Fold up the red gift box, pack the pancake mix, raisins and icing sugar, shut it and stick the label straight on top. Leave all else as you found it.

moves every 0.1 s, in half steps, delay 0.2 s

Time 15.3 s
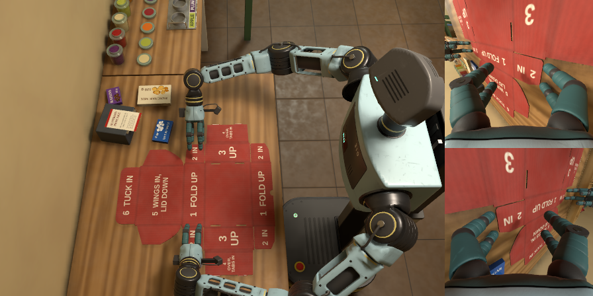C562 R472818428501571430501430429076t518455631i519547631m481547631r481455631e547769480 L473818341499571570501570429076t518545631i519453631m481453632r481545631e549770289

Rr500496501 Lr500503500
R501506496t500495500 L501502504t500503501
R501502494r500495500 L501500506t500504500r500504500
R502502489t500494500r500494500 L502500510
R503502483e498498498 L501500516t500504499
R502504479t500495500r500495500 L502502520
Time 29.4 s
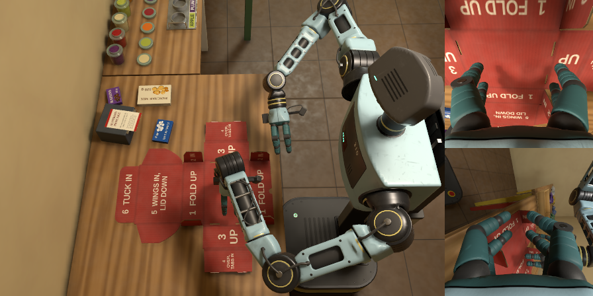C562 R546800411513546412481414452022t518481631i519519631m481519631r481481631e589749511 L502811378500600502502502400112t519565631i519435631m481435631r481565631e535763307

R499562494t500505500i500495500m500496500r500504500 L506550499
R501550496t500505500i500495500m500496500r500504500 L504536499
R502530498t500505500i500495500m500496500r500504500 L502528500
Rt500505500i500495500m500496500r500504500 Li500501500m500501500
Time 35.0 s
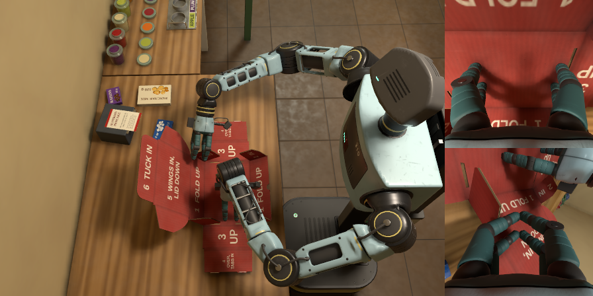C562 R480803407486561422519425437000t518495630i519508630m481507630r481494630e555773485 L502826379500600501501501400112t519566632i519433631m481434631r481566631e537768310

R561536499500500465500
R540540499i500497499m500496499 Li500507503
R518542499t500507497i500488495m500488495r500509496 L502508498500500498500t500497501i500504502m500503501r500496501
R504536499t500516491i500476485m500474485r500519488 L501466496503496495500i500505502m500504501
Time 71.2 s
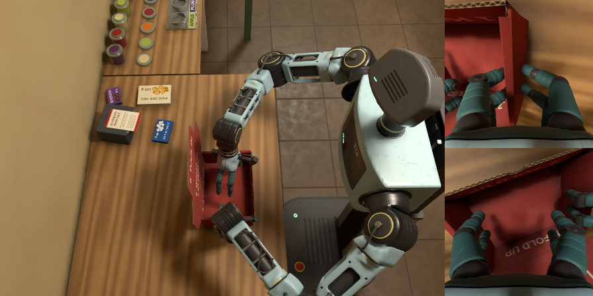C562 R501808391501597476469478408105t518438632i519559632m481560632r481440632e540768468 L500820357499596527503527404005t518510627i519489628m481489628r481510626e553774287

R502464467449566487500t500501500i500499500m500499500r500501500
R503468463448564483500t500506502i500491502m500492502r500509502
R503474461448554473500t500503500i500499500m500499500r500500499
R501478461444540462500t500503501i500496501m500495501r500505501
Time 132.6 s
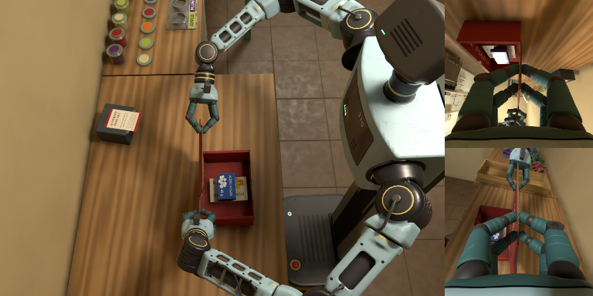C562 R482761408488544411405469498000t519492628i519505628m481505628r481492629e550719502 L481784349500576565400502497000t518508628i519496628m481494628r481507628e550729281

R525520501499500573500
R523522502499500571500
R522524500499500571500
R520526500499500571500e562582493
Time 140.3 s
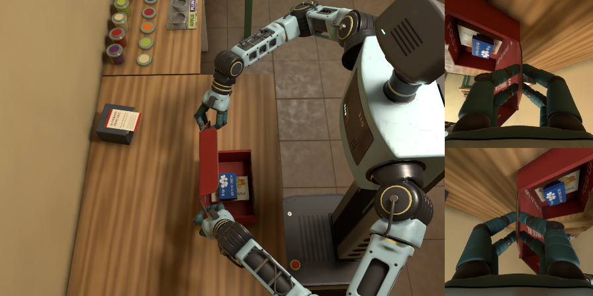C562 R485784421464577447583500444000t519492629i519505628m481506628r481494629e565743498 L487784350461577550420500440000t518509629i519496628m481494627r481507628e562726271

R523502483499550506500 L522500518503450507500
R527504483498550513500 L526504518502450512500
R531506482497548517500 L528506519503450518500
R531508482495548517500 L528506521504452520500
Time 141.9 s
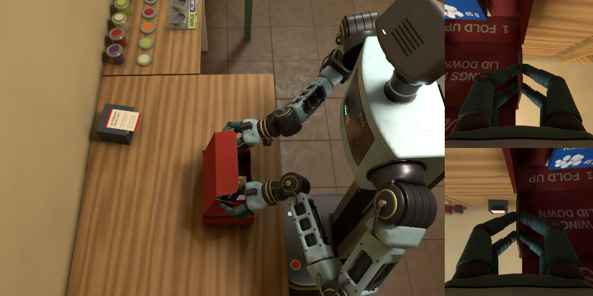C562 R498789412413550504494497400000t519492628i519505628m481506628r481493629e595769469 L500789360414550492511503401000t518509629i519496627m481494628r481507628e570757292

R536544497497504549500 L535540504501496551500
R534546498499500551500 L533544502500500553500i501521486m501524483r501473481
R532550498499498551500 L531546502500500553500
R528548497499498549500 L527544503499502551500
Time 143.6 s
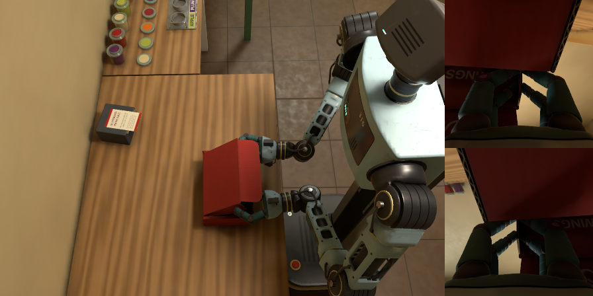C562 R506800412400503506494489401000t519492628i519505628m481506628r481493629e599768467 L508800361401504488512511401000t518509629i519496628m481495627r481507628e576764300

R503500507514488499500t500499500i500501500m500501500r500499500
R501500508516486501500t500497500i500503500m500503500r500497500
R501500508516486501500t500500499i500500499m500501500r500501500
R501500508512490500500t500499500i500502500m500502500r500499500
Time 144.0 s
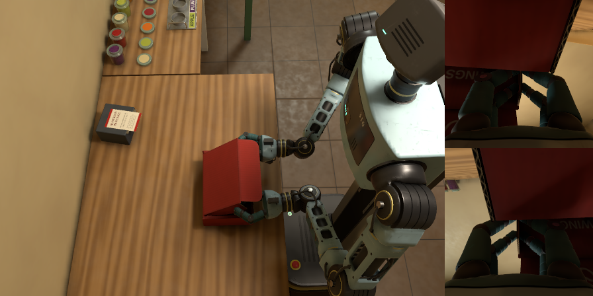C562 R506800413400503500500496400002t519489629i519507628m481508629r481490630e599767471 L507800361401504488512511401000t518509629i519496628m481494627r481507628e576764300

R507500507508494500500t500494501i500507501m500507501r500494500
R533502504504496499500t500490501i500510502m500510501r500491500
R566504504t500491502i500510503m500510502r500491501
R585502511t500496501i500508502
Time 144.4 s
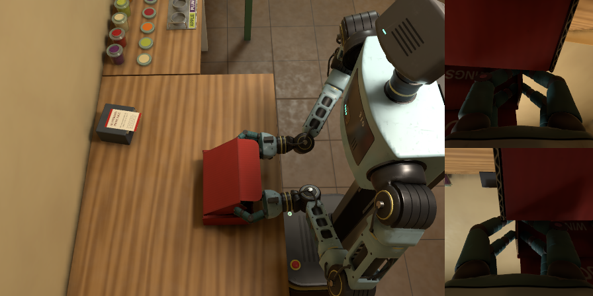C562 R507801413400503495505502400013t519484630i519512629m481513629r481485630e599766474 L507800361401504489512510401000t518509629i519496627m481494628r481507628e576764300

R590500524t500498501i500506501m500505501
R569486564502500500500
R542474604506498497500t500499500i500503500m500503500r500498500 L502498500
R500456618520486486500t500499500e485402627
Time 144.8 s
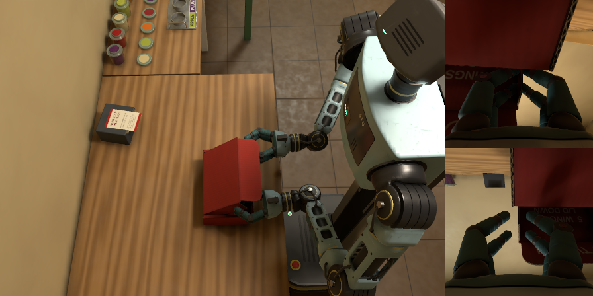C562 R520801417400504495505502400026t519479631i519521631m481520631r481479631e605761480 L508800361401504489512510401000t518509629i519496627m481494628r481507628e576764300

R465444604534472473500t500498500i500502500m500502500e456380636
R429434568546462465500t500499500e429376623
R408430531553456459500t500499500r500499500
R396428507555452459500
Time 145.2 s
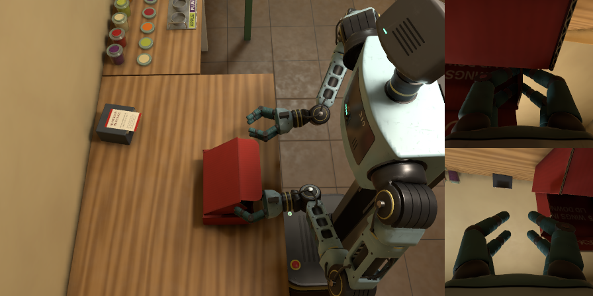C562 R517794434403518485518516403030t519477631i519523631m481523631r481478631e600744501 L508800361401504489512510401000t518509629i519496627m481494628r481507628e576764300

R393428495555452457500t500499500i500501500m500501500r500498500
R402426486553454458500
R416424473553456456500t500499500i500501500m500502500
R454432450550454454500t500499500i500501500
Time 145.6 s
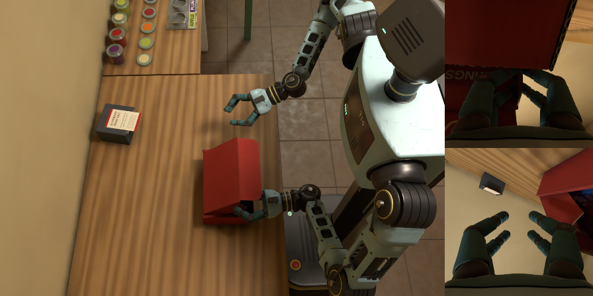C562 R500784435416546472546536419031t519476631i519524631m481523631r481476631e584729510 L507800361401504488512510401000t518509629i519496627m481494628r481507628e576764300

R498442423550450450500t500499500i500502500r500499500
R537454402550448450500t500499500i500501500
R557462392554448451500t500499500i500502500m500501500r500499500
R567470388557450455500t500499500i500501500
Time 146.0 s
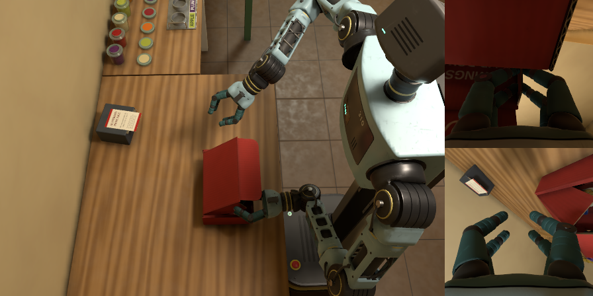C562 R494775428434569471569541441033t519475631i519525631m481525631r481475631e573728509 L507800361401504488512510401000t518509629i519496627m481494628r481507628e576764300

R566476384559450456500t500499500i500501500m500502500r500498500
R559490381559450456500t500499500i500501500
R548508377557452457500t500499500e360514329
R539530373546462465500t500499500i500501500e382488337 Lt501485492i501520487m501525482
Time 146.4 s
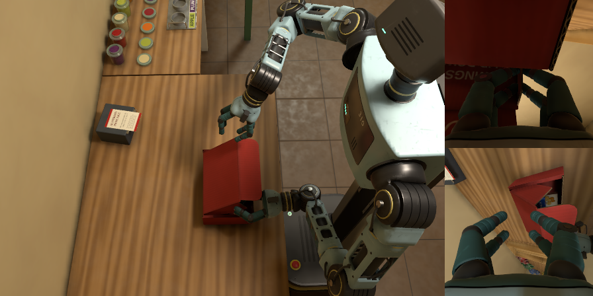C562 R506771408464592483592532479036t519474631i519526631m481526631r481474631e547740488 L507800361401504488512510401000t518509629i519496627m481494628r481507628e576764300

R533548374532474476500e418488355
R529554405e457498400
R526552444
R518536478500498500500
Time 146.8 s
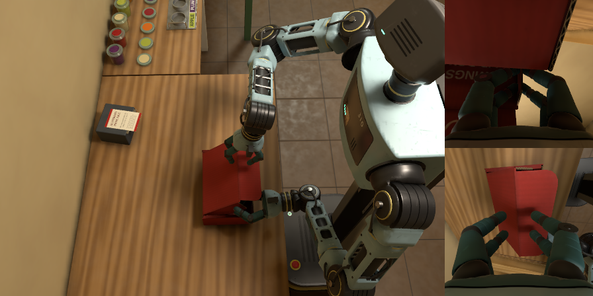C562 R511778389481598499598519502037t519473631i519527631m481527631r481473631e532739464 L507800361401504488512510401000t518509628i519496627m481494628r481507628e576764300

R511520496
hold
hold
hold
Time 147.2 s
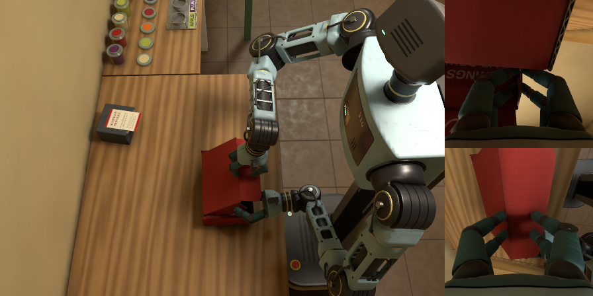C562 R514782386482598500598518503037t519473631i519527631m481527631r481473631e532741461 L508800361401504488512510401000t518509628i519496627m481494627r481507628e576765300

hold
L502498502498502500500t500486493i501519488m501524483r501474481
L502498502494502501500t500490496i500514492m500518489r500480488
Ri500501500 L504498497490506500500t500497499i500505498m500506497r500493497
L503500495486510501500t500501500i500499500m500499500r500501500
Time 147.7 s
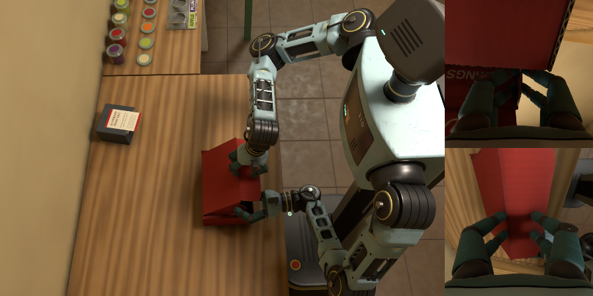C562 R514782386482598499598518503038t519473631i519527631m481527631r481473631e532741462 L507800361401504489511509401000t518509628i519496628m481494627r481507628e576764300

L503500493484514501500t500503500i500497500m500497500r500503500
L503498493484514501500t500500499i500500499m500500499r500499499
L503498495488512500500t500501500i500499500m500498500r500501500
L509498496492508500500t500505501i500492501m500494501r500505500
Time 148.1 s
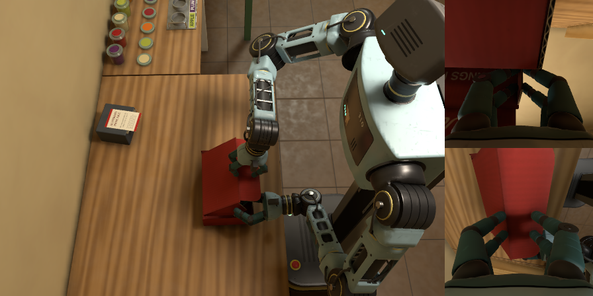C562 R513782386482598499598519503039t519472631i519527631m481527631r481473631e532741462 L507800360400504495505501400002t518512629i519493628m481492628r481510628e576763297

L534502498t500507501i500487502m500491502r500509501
L565506500t500506502i500486502m500491503r500509502
L586506494t500504501i500492502m500493502
L592500481t500507501i500493501m500491501r500507501
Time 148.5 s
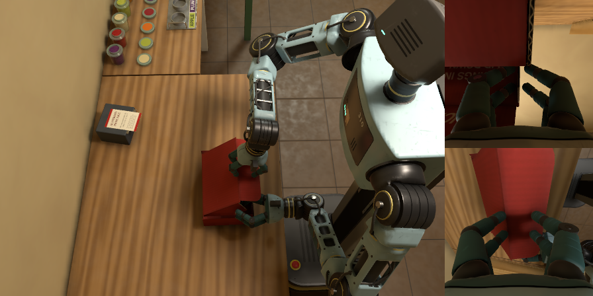C562 R513782386482598499598518503039t519472631i519527631m481527631r481473631e532741462 L511801360400504498502497400019t518518630i519483630m481485629r481517629e577762295

L577482443500500498500m500493501r500506501e531470447
Rt500501500 L554460407500498492500t500506501i500494501m500493501r500507501e524438412
L512436388501498471500t500505500i500495500m500495500r500506500e513400386
L472422393501496449500t500506500i500494500m500494500r500506500e500376382
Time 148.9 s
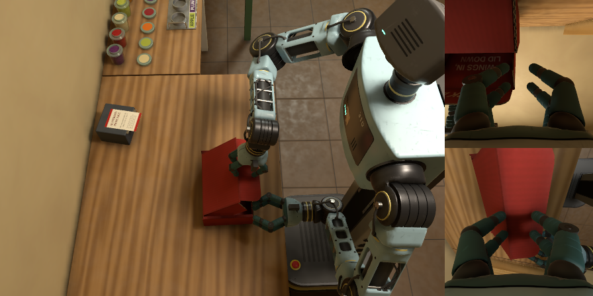C562 R514782387481598499598519503039t519472631i519527631m481527631r481473631e532741462 L523800355400505499501497400031t518524631i519477631m481477631r481523631e582761291

L423420423500492433500t500505500i500494500m500494500r500505500
L390428457501492427500t500505500i500494500m500494500r500506500
Rr500501501 L378446488502496424500t500504500m500495500
Rt500502500 L381464506506502422500t500505500i500494500m500494500r500506500
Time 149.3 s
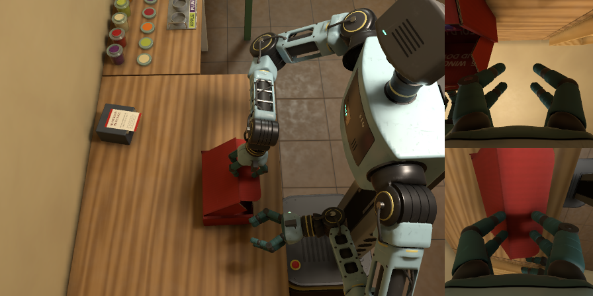C562 R514782386481598499598519503039t519472631i519527631m481527631r481473631e532741462 L515788338407537495504497400045t518531631i519469631m481470631r481530631e581741271

L379474515507502417500t500504500
Rm500500501 L371478520507500417500t500505500i500494500m500494500r500506500
L366480533507500415500t500504500
L369484549506500413500t500505500i500495500m500494500r500506500e347492606
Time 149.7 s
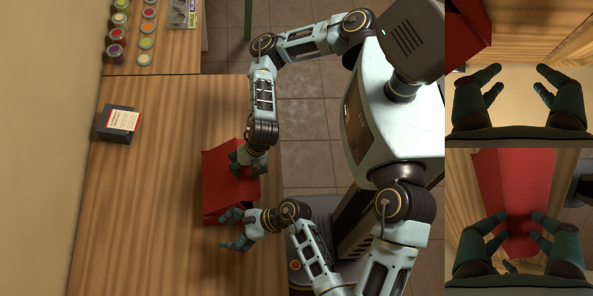C562 R513782386481598499598519503038t519473631i519527631m481527631r481473632e532741462 L495785338431572495504497400056t518536631i519464631m481464631r481536631e567736273

L386490576506500413500t500505500i500495500m500495500r500505500
L411498602507498415500t500505500i500494500m500495500r500505500
Rr500500499 L440506627505498428500t500505500i500494500m500495500r500505500
Rm500500499 L463516641504498444500t500505500i500495500m500495500r500505500
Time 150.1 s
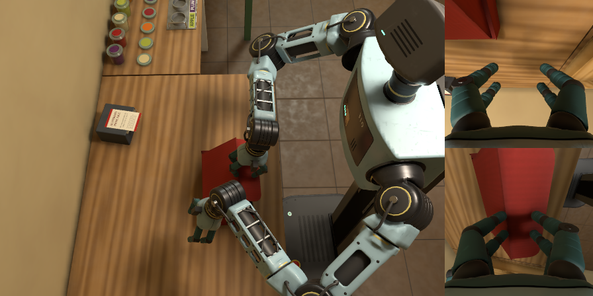C562 R513782386482598499598518503038t519473631i519527631m481527632r481473632e532741462 L475784348471596498504499400068t518542631i519458631m481458631r481542631e543735292

L480540646502500467500t500504500i500495500m500495500r500505500
Rt500500499 L493560636i500497500
L499556594
L501536551
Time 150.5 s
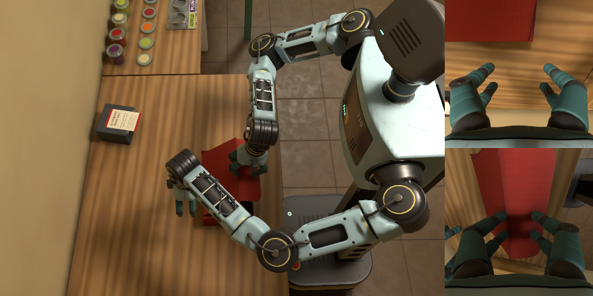C562 R513782386482598499598519503038t519474631i519527631m481527631r481473631e532741462 L470788368496600500504501400078t518547631i519453631m481453631r481547631e532733314

L503516516
hold
Rt500500501
hold
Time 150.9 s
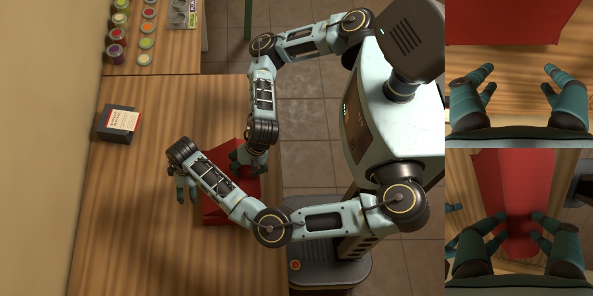C562 R514782387482598499598518503038t519473630i519527631m481527631r481473631e532741462 L470793377497600500504500400079t518547631i519452631m481452631r481548631e530733327

hold
R503500504 L504536501498498500500
R501500506500498500500 L505572503
R502500510500496500500 L507596503
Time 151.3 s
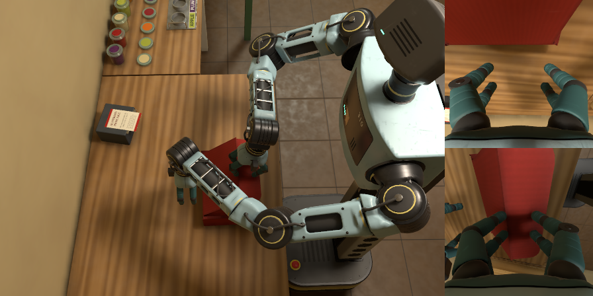C562 R514782387482598499598518503038t519473631i519527631m481527631r481473631e532741462 L470794377496600500504500400079t518547631i519452631m481452631r481548631e530733326

R500502510500496502500t500499500m500501500r500499500 L509594502
R500506508499498516500 L516570501
R499512504499498529500t500497500i500502500m500502500r500498500 L523546502
R494520501498500533500t500498500 L520522500
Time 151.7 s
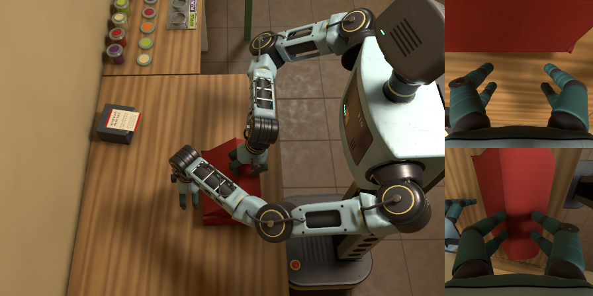C562 R513783388480598499598520504039t519472631i519528631m481528631r481473631e532741463 L471809377497600499505499400079t518547631i519452631m481452631r481548631e533738332

R487526498499500529500t500497500i500504501m500503501r500497501
R479532498499500516500
R477534498499500504500i500504501m500502500r500498500 L504500499
R480538500500500498500i500503500
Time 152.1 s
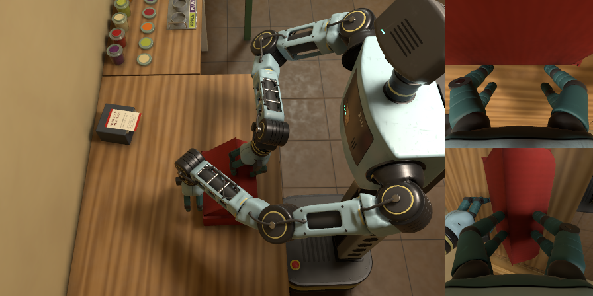C562 R511786388465594498593535504045t519469631i519530631m481530631r481470631e534741465 L474812377496600499505499400079t518547631i519452631m481452631r481548631e534740331

R488540500m500501500
R496542499500500502500
R502542500
R508542500500500508500i500499500
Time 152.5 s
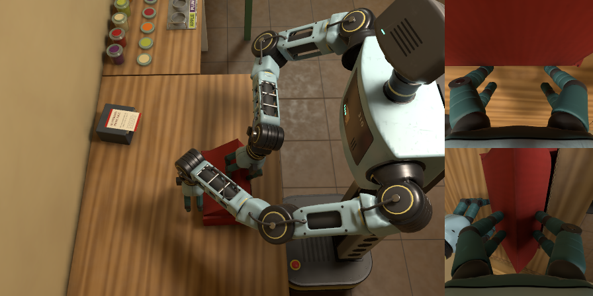C562 R509791388466594498594534504048t519469631i519533631m481533631r481469631e534742465 L474812377496600499505499400079t518547631i519452631m481452631r481548631e534740331

R514540501500500508500i500498500m500498500
R518540501499500504500m500497500
R518536501500500498500i500497500
R514528499i500496500m500496500
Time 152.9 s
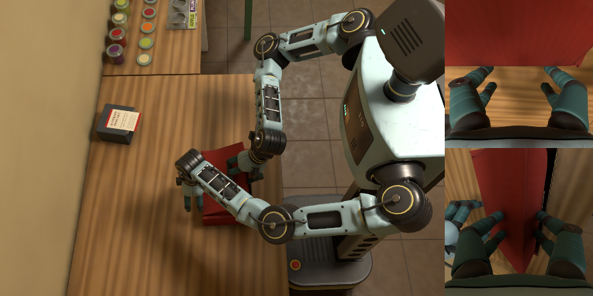C562 R510798388463593498593537504049t519468631i519534631m481533631r481469631e536745465 L474812377496600499505499400079t518548631i519452631m481452631r481548631e534740331

R508516500501500496500t500504499i500495499m500495499r500505499 Li500499500
R504508499t500507499i500491499m500490499r500510499
hold
hold
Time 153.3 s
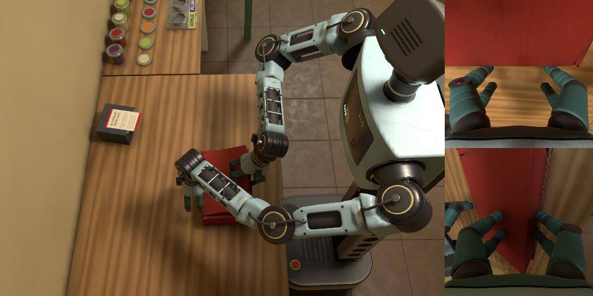C562 R512802388464593498593536504049t519469631i519533631m481533631r481469631e537746465 L474812377496600499505499400079t518548631i519452631m481452631r481548631e534740331

hold
Rm500492498
Rt500504499i500494499m500494499r500507499
R506504499500500492500t500502500i500497500m500497500r500503500
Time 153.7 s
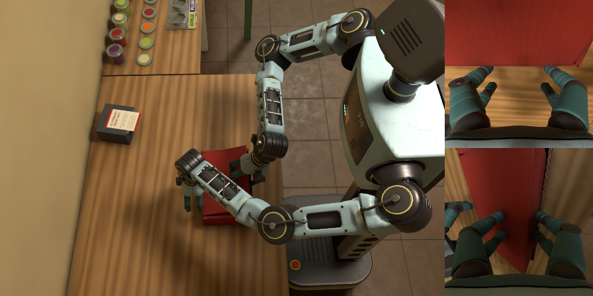C562 R512802388464593498593536504047t519469631i519532631m481532631r481470631e537746465 L474812377496600499505499400079t518548631i519452631m481452631r481548631e534740331

R512508500501500482500t500500501i500501500m500500501r500501500
R518512501501500471500t500498500i500502500m500502500r500498500
R520514500501500461500t500496500i500504500m500504500r500496500
R522514500501500453500t500499500i500502500m500502500r500499500
R520512500502500447500t500499500i500504500m500504500r500499500
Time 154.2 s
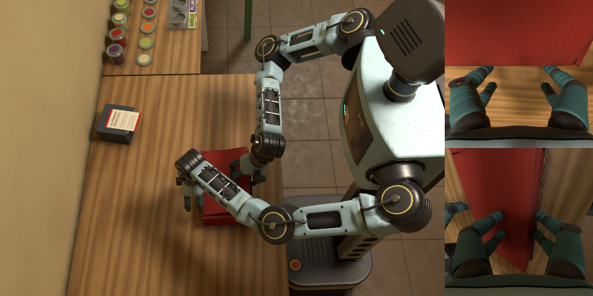C562 R513803388473596499596527505050t519467631i519533631m481533632r481467631e537746464 L474812377496600499505499400080t518548631i519452631m481452631r481548631e534740330

R518512501501500449500t500494500i500506500m500507500r500494500
R512512500502500455500t500493500r500493500
R508512499500500467500r500493500
R504508499500500480500t500497500r500498500
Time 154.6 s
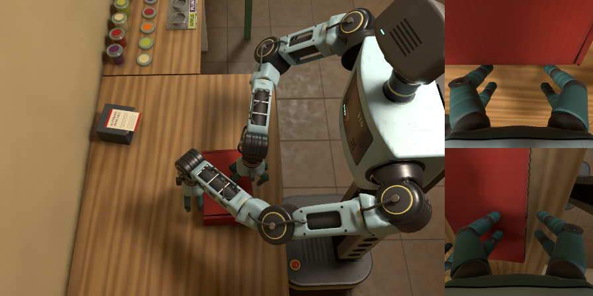C562 R517805388500600500600500505061t519461631i519538631m481538632r481461631e536747462 L474812377496600499505499400080t518548631i519452631m481452631r481548631e534740330

hold
Rt500502500i500496500m500496500r500505500
Rt500507500i500491499m500490499r500511500
Rt500511499i500486498m500485498r500516499
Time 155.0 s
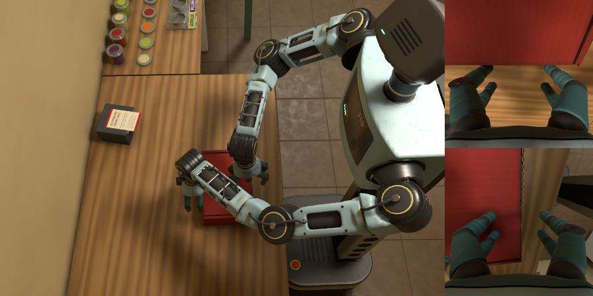C562 R517806388511599500599489505068t519457631i519540631m481541632r481458631e536747460 L474812377496600499505499400080t518548631i519452631m481452631r481548631e534740331

R502502502t500509500i500493499m500492499r500509499 L502492498
R504480509t500499500i500508500m500508500r500493500 L498460490
R504458520t500495501 L497428482e486476466
R501456518 L496430480
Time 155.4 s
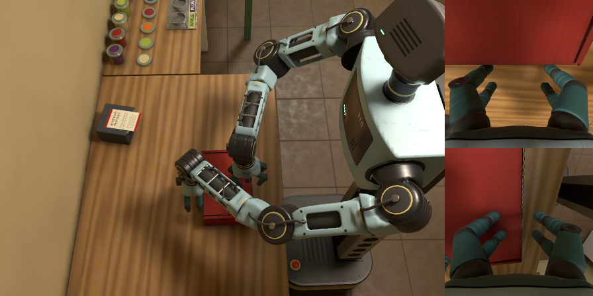C562 R517806388512599500599488505050t519464630i519530630m481530630r481470630e536747460 L473812377496600499505499400080t518548631i519452631m481452631r481548631e534740330

R502470512r500495500
L501482494
hold
L502498500
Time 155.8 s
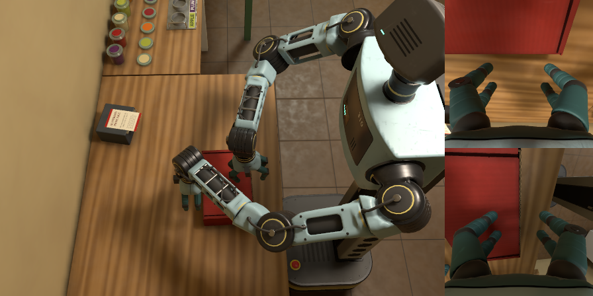C562 R517800391512599500599488505065t519459631i519540631m481540631r481460631e535745463 L473802375496600499505499400080t518548631i519452631m481452631r481548631e532737325

L502498500
R503482506 L501472494
R501460516 L499438484
R501456518 L499430482
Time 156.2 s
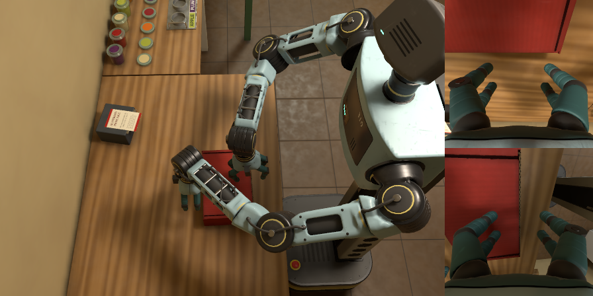C562 R517800391512599500599488505066t519459631i519540631m481541631r481459631e535745463 L472802375496600499505499400080t518548631i519452631m481452631r481548631e532737325

R500468512 L499450486502500500500
hold
hold
hold
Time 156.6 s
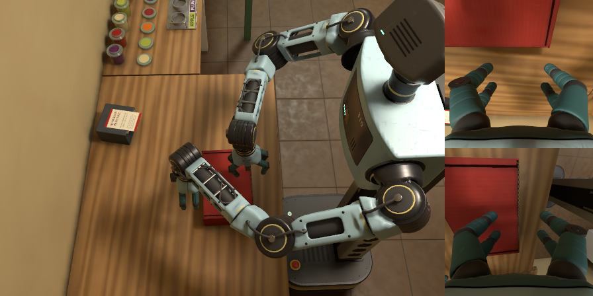C562 R517795393512599500599488505066t519459631i519540631m481541631r481459631e535743466 L472793373496600500505500400080t518548631i519452631m481452631r481548631e531734321

hold
B500500503
B500498514
B500496532
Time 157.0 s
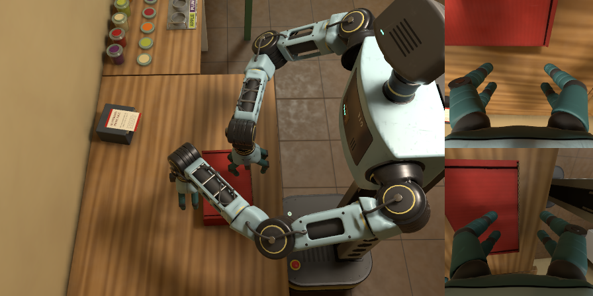C562 R517794393512599500599488505066t519459631i519540631m481541631r481459631e535743465 L472792372497600500505500400080t518548631i519452631m481452631r481548631e531734321

B500494547
B501493552
B501494546
B500496529
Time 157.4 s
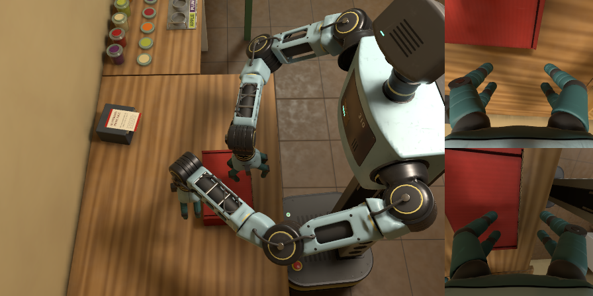C562 R517794388512599501598488512066t519459631i519540631m481541631r481459631e529743461 L473792363497600500513500401080t518548631i519452631m481452631r481548631e536734317

hold
hold
hold
hold
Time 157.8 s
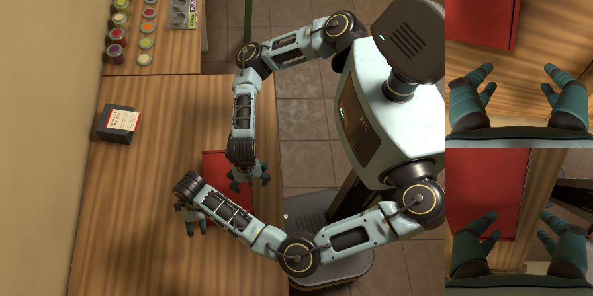C562 R517794381512599503597488521066t519459631i519540631m481541631r481459631e522743455 L476793353497600500522501402080t518548631i519452631m481452631r481548631e543734312

hold
R461500530501502504500
R422498561500504512500i500498500m500499500r500501500
R391498590500508533500t500505500i500492500m500492500r500508500
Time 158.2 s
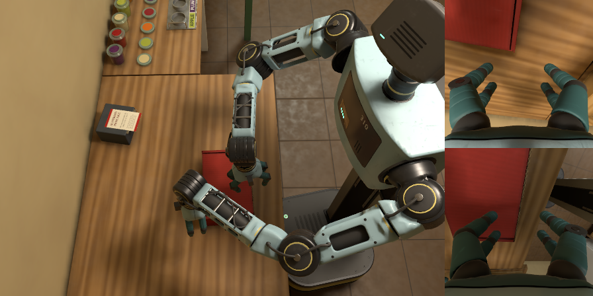C562 R517794381512599502597488521066t519459631i519540631m481541631r481459631e522743456 L476793353497600500522500402080t518548631i519452631m481452631r481548631e543734312

R383498601500514553500t500504500i500496500m500496500r500504500
R381498604498518567500t500506500i500492500m500492500r500509500
R381498602500520575500t500513498i500481497m500481497r500519497
R380500600500520577500t500504500i500494500m500494500r500506500
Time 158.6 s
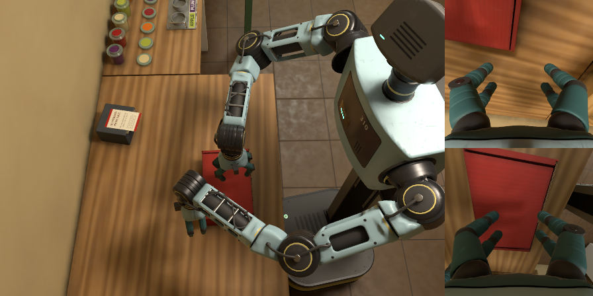C562 R500794394494600502599505516057t519463631i519536631m481536631r481464631e523738469 L476793353497600500522500402080t518548631i519452631m481452631r481548631e543734312

R380500598500520577500t500510498i500486497m500486497r500514497
R380502598500520577500t500498500i500507501m500506501r500494501
R380502600500520577500t500500501i500505501m500504501r500496501
R380504600501520579500t500498501
